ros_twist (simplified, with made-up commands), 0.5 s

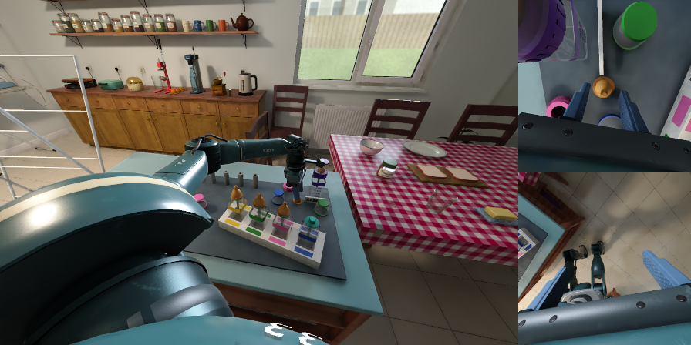R 393 -276 476, 0 0 -100, 0 -100 0, 110. L 562 326 53, 8 -19 -98, -93 -37 0, 43. Base. Head 46 36. Camera 90 63 530, 56 58 -59, 72 -69 0

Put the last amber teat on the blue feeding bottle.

right_twist: {linear: {x: 0.000, y: 0.000, z: 0.000}, angular: {x: 0.00, y: 0.00, z: 0.00}}
right_gripper: {position: 0.110}
left_twist: {linear: {x: 0.002, y: 0.000, z: -0.043}, angular: {x: 0.00, y: 0.00, z: 0.00}}
left_gripper: {position: 0.043}
cmd_vel: {linear: {x: 0.000, y: 0.000}, angular: {z: 0.000}}
head: {pan: 0.00, tilt: 0.00}
